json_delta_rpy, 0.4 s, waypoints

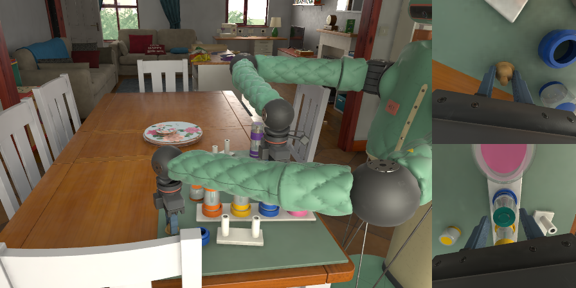R 632 88 911, 0 0 -100, -6 100 0, 55. L 941 123 806, 0 0 -100, -23 97 0, 30. Base. Camera 958 870 1393, -17 -90 -40, -98 19 1

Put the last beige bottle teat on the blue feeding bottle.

{"right": {"position": {"x": 0.0, "y": 0.0, "z": 4.0}, "rotation": {"roll": 0.3, "pitch": -0.2, "yaw": 0.1}}, "left": {"position": {"x": 0.0, "y": 0.0, "z": 4.0}, "rotation": {"roll": -0.1, "pitch": 0.1, "yaw": 3.5}, "grip": 0.22}, "base": {"forward": 0.5, "left": -0.2, "turn_left": 0.0}}
